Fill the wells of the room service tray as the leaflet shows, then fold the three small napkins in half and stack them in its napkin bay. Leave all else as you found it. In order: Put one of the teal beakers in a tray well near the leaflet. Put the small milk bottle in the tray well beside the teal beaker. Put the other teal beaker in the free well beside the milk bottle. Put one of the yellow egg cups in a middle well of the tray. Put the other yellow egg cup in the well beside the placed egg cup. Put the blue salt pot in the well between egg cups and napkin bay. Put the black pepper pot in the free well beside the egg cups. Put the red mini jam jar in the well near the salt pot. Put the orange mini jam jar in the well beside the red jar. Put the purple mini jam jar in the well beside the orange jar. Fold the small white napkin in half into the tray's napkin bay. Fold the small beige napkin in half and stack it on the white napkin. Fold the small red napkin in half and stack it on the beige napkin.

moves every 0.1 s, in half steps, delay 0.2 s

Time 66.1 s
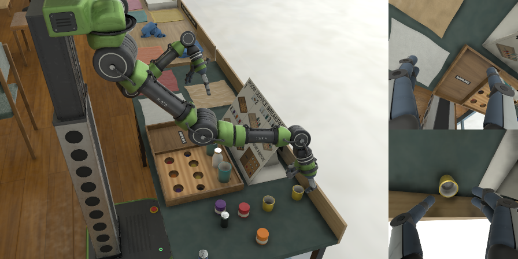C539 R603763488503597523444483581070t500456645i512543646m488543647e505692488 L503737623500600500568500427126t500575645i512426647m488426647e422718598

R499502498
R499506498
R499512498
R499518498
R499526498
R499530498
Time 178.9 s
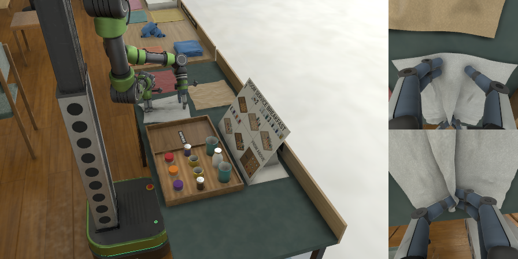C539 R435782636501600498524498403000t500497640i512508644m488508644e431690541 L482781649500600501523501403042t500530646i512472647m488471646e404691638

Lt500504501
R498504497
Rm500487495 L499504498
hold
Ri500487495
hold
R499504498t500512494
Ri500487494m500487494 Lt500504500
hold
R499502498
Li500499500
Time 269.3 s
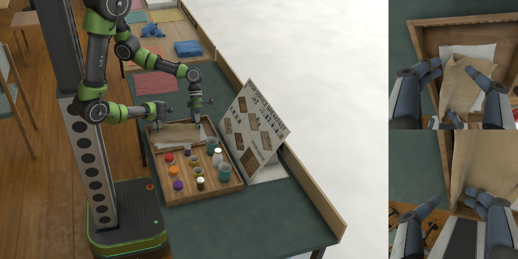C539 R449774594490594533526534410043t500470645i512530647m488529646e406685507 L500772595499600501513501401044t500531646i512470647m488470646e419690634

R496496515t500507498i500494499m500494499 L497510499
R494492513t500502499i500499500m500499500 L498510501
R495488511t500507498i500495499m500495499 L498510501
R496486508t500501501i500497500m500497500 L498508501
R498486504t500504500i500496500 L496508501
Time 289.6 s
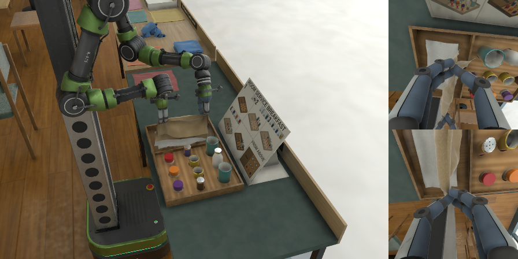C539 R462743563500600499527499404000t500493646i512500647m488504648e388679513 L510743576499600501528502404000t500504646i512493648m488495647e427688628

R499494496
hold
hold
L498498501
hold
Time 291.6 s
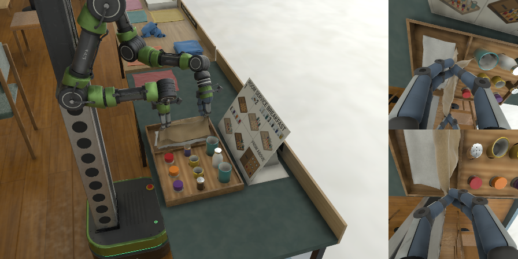C539 R465744553501600499541499409000t500493646i512500647m488504648e387681524 L510744574499600501541502409000t500503646i512493648m488495647e426688628

R499510496 L497510499499496498500
hold
hold
L498498501
hold
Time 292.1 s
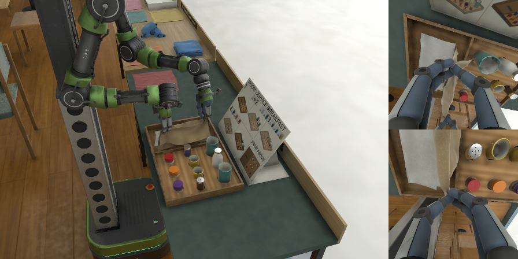C539 R466747551501600499544499410000t500493646i512500647m488504648e388681525 L510747573500600501544501410000t500503646i512493648m488495647e425688628

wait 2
R497502502 L498502501
R498506504 L499504503500502500500
R496512508 L498512504
R493516512500502500500 L497518507500504500500
R491522516500504500500 L497524509500506500500
R490524521500508500500 L496526512500508500500
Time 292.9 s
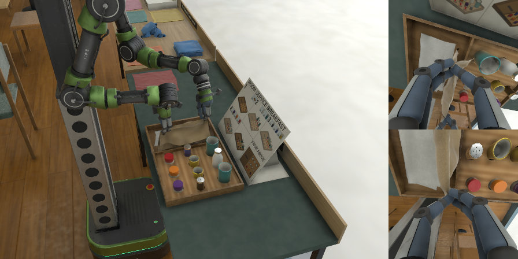C539 R466748552501600499544499410000t500493646i512500647m488504648e388681524 L510748574500600501543501410000t500503646i512493648m488495647e426688628

R489524527500508500500 L494522513500508500500
R488520529500510500500 L494520513500508500500
R489518531499508498500 L494516513500508500500
R488518532499510498500 L496516515500508500500
R488518532500508500500 L493518519500508500500
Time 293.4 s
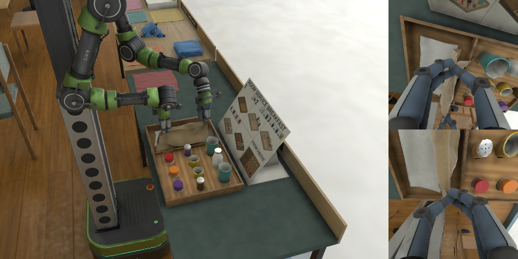C539 R464753557500600499539499408000t500493646i512500647m488504648e389681519 L509753576499600501539501408000t500503646i512493648m488495647e425688629

R487518531500508500500 L493520522500508500500
R489518531500506500500 L492522524500508500500
R488518532502506499500 L492520524500506500500
R488518532502506499500 L493518522500506500500
R488518532502506499500 L493516519
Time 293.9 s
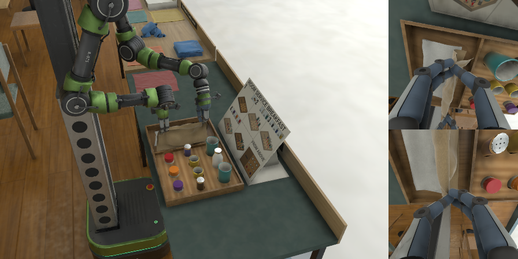C539 R462757563500600498534498406000t500493646i512500647m488504648e391681513 L509757580499600502533502406000t500503646i512493648m488495647e424689630

R489520531500506500500 L493516519500504500500
R489520531 L493518522500504500500
R489520531500504500500 L492520524500506500500
R488522529500504500500 L491522526
R490524528 L491524526
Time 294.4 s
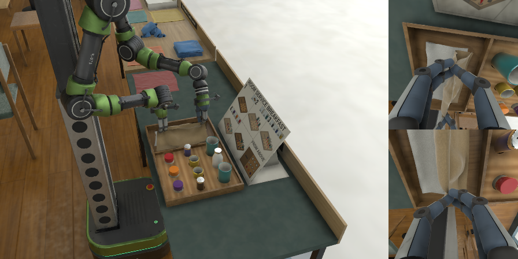C539 R460761569500600498530498405000t500493646i512500647m488504648e396682508 L507761584499600501530502405000t500503646i512493648m488495647e423689631

R491524526 L491524526500502500500
R491524526502502499500 L492526524
R491524526 L492526524500502500500
R492526527 L491526523
R492526527500502500500 L491524523
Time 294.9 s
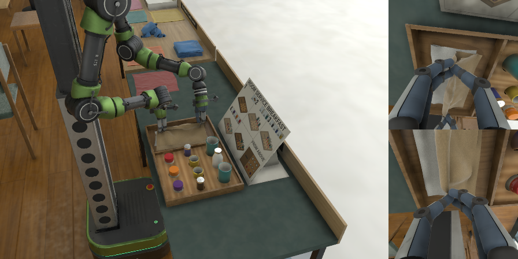C539 R459766574500600498528498404000t500493646i512500647m488504648e401683506 L506766589499600501528502404000t500503646i512493648m488495647e422689632

R491526526 L491526523
R491526526 L492524524
R491522523 L493522522
R492520520 L493518519
R494514513 L494514513
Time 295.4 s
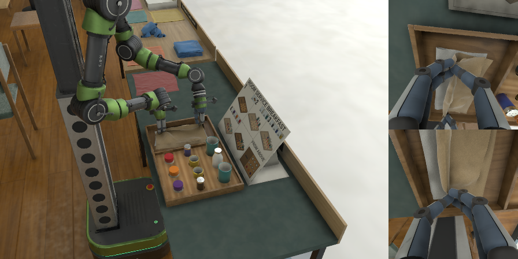C539 R457771580500600498527498404000t500493646i512500647m488504648e407685506 L505771593499600501528502404000t500503646i512493648m488495647e421690633

R496510508 L495510511
hold
hold
hold
hold
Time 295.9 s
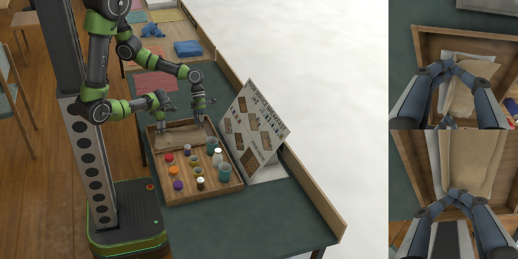C539 R457774582500600498527498404000t500493646i512500647m488504648e408685506 L504774596499600501528502404000t500503646i512493648m488495647e421690634

hold
R498502501 L499500498500502500500
R498504501 L499504498
R497506499500502500500 L501506497
R499508498 L499508496
R499510498 L501508494499502498500
R499510498500502500500 L501508494
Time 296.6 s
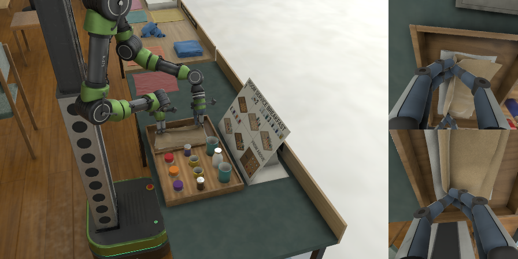C539 R457775582500600498527498404000t500493646i512500647m488504648e408685506 L504775595499600502527502404000t500503646i512493648m488495647e422690633

R500510500 L501510497
R499508498 L501508497500502500500
R499508498 L501508497
hold
hold
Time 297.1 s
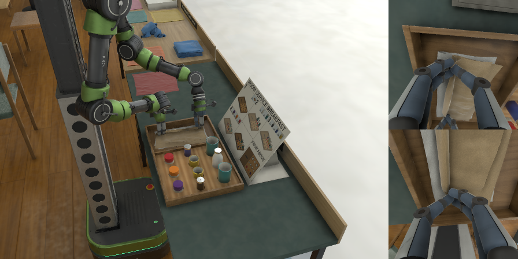C539 R457777582500600498526498403000t500493646i512500647m488504648e409686507 L505776594499600501526501403000t500503646i512493648m488495647e423689633

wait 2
Rt500521488i500486492m500483490 Lt500480488i500518491m500514492
Rt500503495i500505498m500502497 Lt500499496i500501497m500498498
Rt500487499i500523501m500517499 L497500499t500518499i500485499m500481500
Rt500474500i500527501m500523499 Lt500525500i500479499m500475500
Rt500473502i500523501m500521501 Lt500525501i500477500m500474500
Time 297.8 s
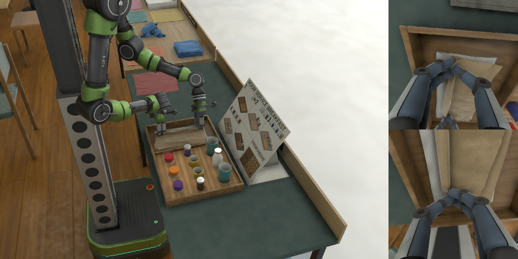C539 R457777581500600498526498403007t500488644i512511646m488511646e409686507 L505777594499600501526501403008t500511644i512487646m488486646e423689633

Rt500483500i500517499m500518500 Lt500518500i500484500m500485500
Ri500510500 Lt500509500
Ri500505500m500506500
R500500500i500502500
hold
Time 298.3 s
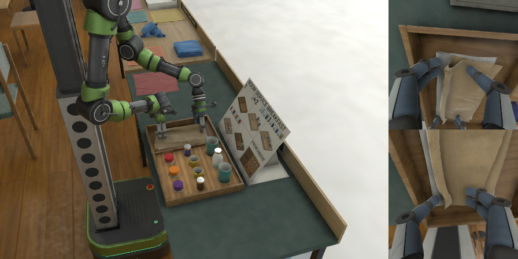C539 R457777581500600498526498403050t500465645i512533647m488533647e409686507 L505777594499600501526501403050t500534645i512467646m488467646e423689633

hold
R497500499 L499500498
hold
R499500498
R499500498 L499500498
R499500498
R499500498 L499500498
R498500497
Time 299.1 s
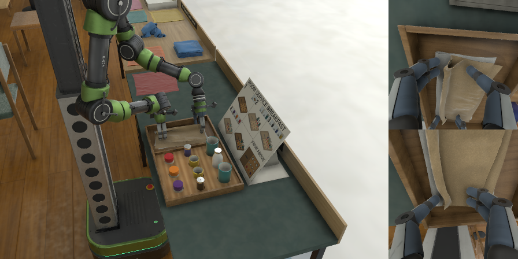C539 R457777581500600498526498403050t500465645i512533647m488533647e409686507 L505777594499600501526501403050t500534645i512467646m488467646e424689633

L499500498
L499498498
R499498498 L499498498
L499498498
R499500498
R499500498 L499500498
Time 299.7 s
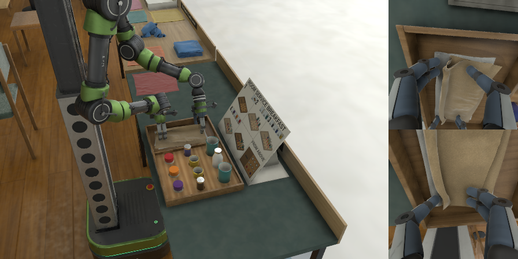C539 R457777581500600498526498403050t500465645i512533647m488533647e408685507 L505777593499600501526501403050t500534645i512467646m488467646e424689633

L498500497
hold
R499498498
hold
hold
hold
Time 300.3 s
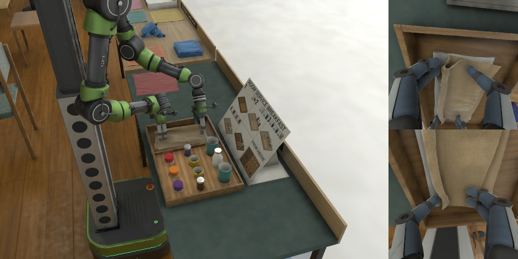C539 R457777580500600498526498403050t500465645i512533647m488533647e408685507 L505777593499600501526501403050t500534645i512467646m488467646e424689632

R498496501 L498494501
R498492504 L499490503
R496484505 L498482504
R496478508 L496478505
R494474506500502500500 L494474506
R494474506 L494474506
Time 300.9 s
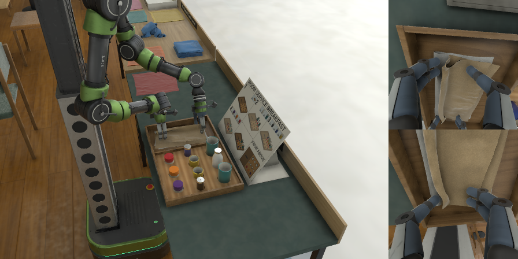C539 R457776580500600498526498403050t500465645i512533647m488533647e408685506 L505776593499600501525501403050t500534645i512467646m488467646e423689633

R494474502 L495472503
R494474499 L496472498
R496474493 L497474492
R498476489 L497478488
R501482483 L499484484
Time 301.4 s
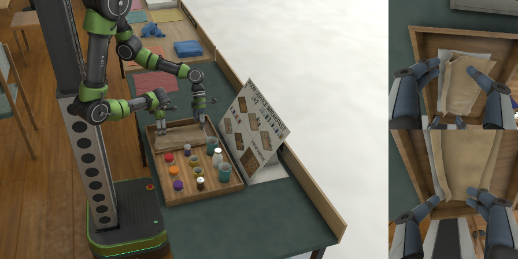C539 R457771581500600498525498403050t500465645i512533647m488533647e407684505 L504771593499600501526501403050t500534645i512467646m488467646e421690633

R503488479 L500488478
R502492474 L503492476
R502496474 L503494476
R502496477 L503494479
R503496483 L501496483
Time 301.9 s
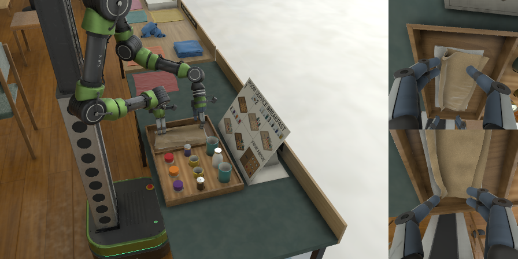C539 R457768577500600499525499403050t500465645i512533647m488533647e402683504 L505768590499600501526501403050t500534645i512467646m488467646e422689632

R501498490 L501496490
L499498496
hold
hold
hold
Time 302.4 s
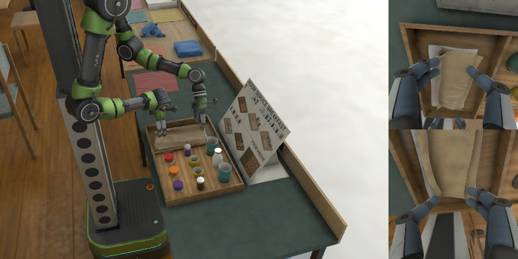C539 R458767574500600499525499403050t500465645i512533647m488533647e400683505 L505767587499600501526501403050t500534645i512467646m488467646e423689632

R498502501 L498502501
R498504501 L498506501
R498508501 L498508501
R498512501 L498512501
R498514501 L498512501
R498514501 L498514501
R498514501 L497512502
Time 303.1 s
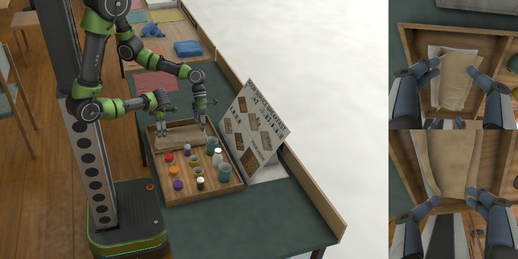C539 R458769574500600498525498403050t500465645i512533647m488533647e401683505 L505769587499600501526501403050t500534645i512467646m488467646e423689632

R497514502 L496514505
R498514504 L496514505
R498512504 L496512508
R498512504 L496510508
R498510504 L497510509
